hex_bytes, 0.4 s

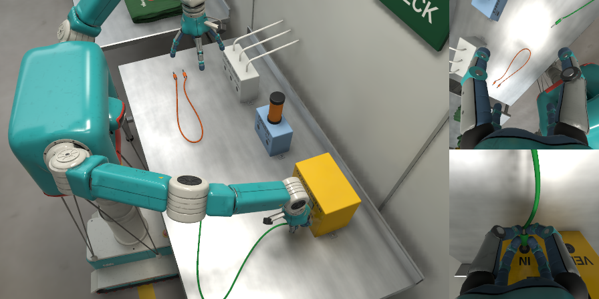R 216 1051 493, 21 97 8, 41 -16 90, 15, tips 0 -13 123, 13 0 123, 0 16 123, -15 0 123. L -87 682 868, 0 100 0, 20 0 -98, 126, tips 0 73 123, 73 0 123, 0 -73 123, -73 0 123. Base. Camera 1107, -1 80 59, 100 1 0

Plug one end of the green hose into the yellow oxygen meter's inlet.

7EB82180D800800800FF08008C67676FC80070F8006F970C90880070D800800800800800800000800800800800800800800800800800800800800800800
